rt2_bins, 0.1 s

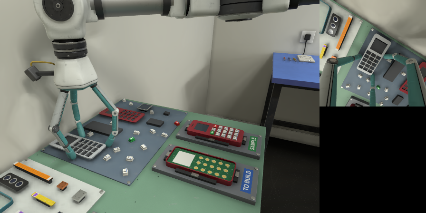R 545 274 816, 0 0 -100, 42 -91 0, 78, tips 0 -45 200, 39 23 199, -39 23 200. Base. Camera 117 402 1105, 70 -57 -43, -63 -78 -1

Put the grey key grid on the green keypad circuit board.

0 128 128 128 128 128 128 153 128 132 127 123 124 127 133 124 127 128 128 128
